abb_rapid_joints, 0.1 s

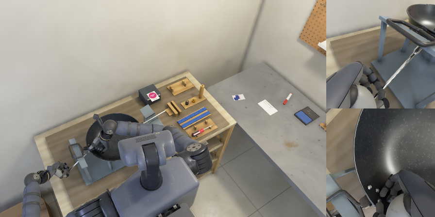R joints 51 10 -62 88 55 -78 137, 518 122 178, -7 87 -48, 31 -44 -84, 4, tips 18 33 106, 18 61 107, 6 43 74, -10 40 66, -21 39 60. L joints 21 52 -31 84 95 -56 -3, 503 269 92, -29 -56 -77, -94 30 14, 0, tips 22 -41 105, 19 -54 107, 7 -45 63, -10 -43 56, -22 -41 51. Torso joints 772. Base. Camera -297 180 1478, 52 -33 -78, -51 -86 2
T_ROB_R: MoveAbsJ [51.2,10.4,-62.0,87.9,54.6,-77.8,137.4], vmax, fine, tool0;
T_ROB_R: g_MoveTo 4.2;
T_ROB_R: Set_thumb [17.6,32.9,106.3];
T_ROB_R: Set_index [18.3,61.0,107.4];
T_ROB_R: Set_middle [6.2,43.3,74.0];
T_ROB_R: Set_ring [-9.8,40.2,66.0];
T_ROB_R: Set_little [-20.8,38.9,59.5];
T_ROB_L: MoveAbsJ [20.8,51.6,-30.7,84.0,95.1,-55.8,-3.3], vmax, fine, tool0;
T_ROB_L: g_MoveTo 0.0;
T_ROB_L: Set_thumb [21.8,-41.1,105.0];
T_ROB_L: Set_index [18.9,-54.4,106.6];
T_ROB_L: Set_middle [6.9,-44.9,62.9];
T_ROB_L: Set_ring [-10.4,-43.0,56.2];
T_ROB_L: Set_little [-21.9,-41.4,51.3];
Set_torso [772.0];
Set_base [0.0,0.0,0.0];

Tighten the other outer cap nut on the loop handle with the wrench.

T_ROB_R: g_MoveTo 4.4;
T_ROB_R: Set_thumb [17.8,33.4,106.6];
T_ROB_R: Set_index [18.2,61.0,107.4];
T_ROB_R: Set_middle [6.1,43.4,73.6];
T_ROB_R: Set_ring [-9.9,40.3,65.6];
T_ROB_R: Set_little [-20.5,38.9,59.5];
T_ROB_L: MoveAbsJ [21.1,50.8,-30.1,82.5,97.0,-57.3,-8.5], vmax, fine, tool0;
T_ROB_L: g_MoveTo 0.5;
T_ROB_L: Set_thumb [21.1,-63.1,89.0];
T_ROB_L: Set_index [27.2,-27.0,78.4];
T_ROB_L: Set_middle [6.9,-44.9,62.8];
T_ROB_L: Set_ring [-10.7,-42.4,55.7];
T_ROB_L: Set_little [-21.2,-40.5,52.1];
